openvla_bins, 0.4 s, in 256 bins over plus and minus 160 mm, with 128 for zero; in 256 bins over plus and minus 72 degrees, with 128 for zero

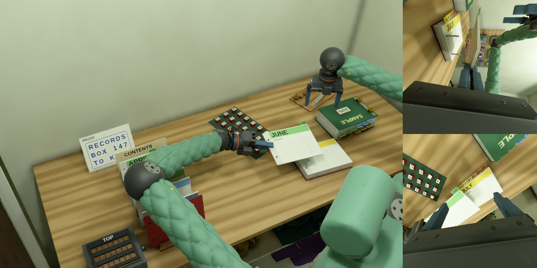R 473 -121 1740, 0 72 70, 100 6 -7, 102. L 268 47 1730, 98 10 14, 17 -54 -82, 5. Base. Camera 1388, -1 -72 -70

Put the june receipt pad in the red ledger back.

128 128 128 128 128 128 237 198 135 156 111 132 125 0 128 128 128
